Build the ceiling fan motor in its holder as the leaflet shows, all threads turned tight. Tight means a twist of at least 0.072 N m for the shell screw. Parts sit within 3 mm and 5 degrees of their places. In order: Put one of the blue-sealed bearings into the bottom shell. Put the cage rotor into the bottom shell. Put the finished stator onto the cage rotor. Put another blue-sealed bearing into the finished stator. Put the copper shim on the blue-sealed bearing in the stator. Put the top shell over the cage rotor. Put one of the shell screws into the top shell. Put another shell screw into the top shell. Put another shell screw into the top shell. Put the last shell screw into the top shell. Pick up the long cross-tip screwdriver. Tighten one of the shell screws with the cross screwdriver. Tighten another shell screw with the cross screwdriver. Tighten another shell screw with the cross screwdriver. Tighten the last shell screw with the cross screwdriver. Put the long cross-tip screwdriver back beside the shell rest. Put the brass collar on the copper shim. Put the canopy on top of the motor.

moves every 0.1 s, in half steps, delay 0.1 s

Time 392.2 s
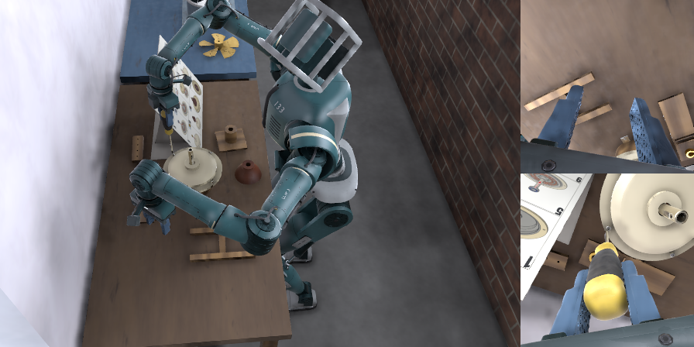C550 R430779545499600500566501425028e469717608 L438775437500600501417500556046e507739411

R501500498502388501500
R502500497502388501500
R504500498500390500500e493514503
R504500498500390500500
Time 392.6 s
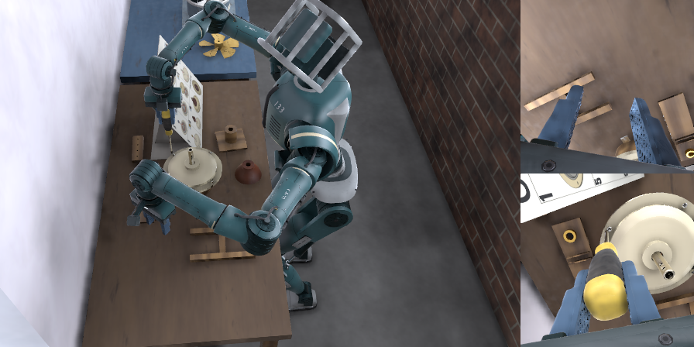C550 R430779544499600500600501501028e467722610 L438775437500600501417500556046e507739411

R504500498502388501500
R504500498502388501500
R504500501500388500500
R504500501500388500500e498512506
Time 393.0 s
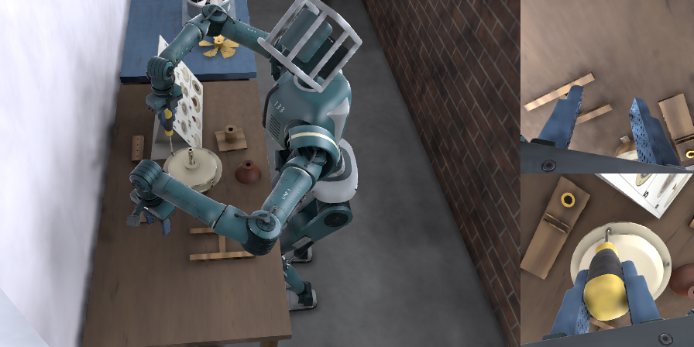C550 R431780543500600500556500583028e465725610 L438776437500600501417500556046e507739411

R503500502502388501500
R503498502502388501500
R502500504502388501500
R502500504500396500500
